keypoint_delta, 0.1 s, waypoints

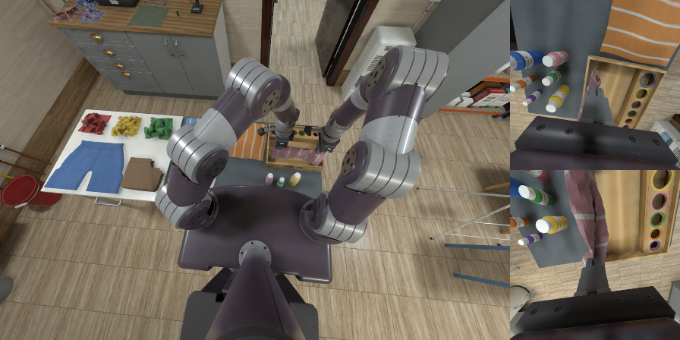R 290 696 364, 0 100 -1, 8 1 100, 2. L 110 694 386, 0 100 1, 9 -1 100, 2. Base. Camera 1710, 0 93 36, 100 0 0

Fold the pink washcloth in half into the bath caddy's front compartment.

R499502500502500506501500497 L499502501502500498502500498 B500501500
